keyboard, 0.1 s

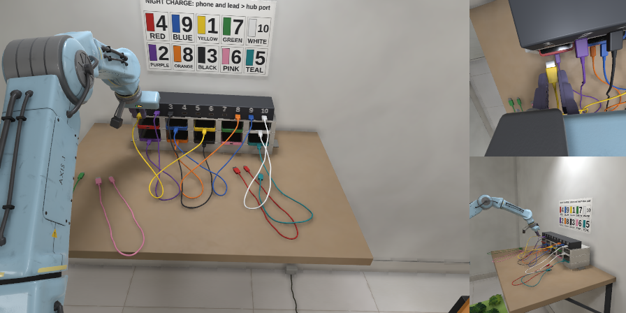R -270 448 862, 0 88 47, 100 0 1, 15. Camera 609, 3 56 83, 100 -5 0

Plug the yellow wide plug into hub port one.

> f1 w1 x14
